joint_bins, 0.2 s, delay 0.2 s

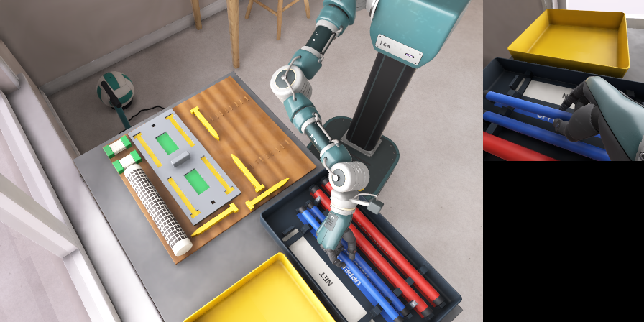R joints 67 3 -72 69 35 -60 100, 666 206 54, 7 61 -79, 95 -29 -14, 5, tips 15 33 124, 15 62 125, 7 45 63, -10 42 56, -22 41 51. Torso joints 597. Base. Camera 1013 169 1005, -38 -32 -87, -60 80 -3

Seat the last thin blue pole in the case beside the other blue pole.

125 127 127 125 126 131 128 0 128 128 128 128 128 128 128 128 128 128 128 128 128 128 128 128 128 128 128
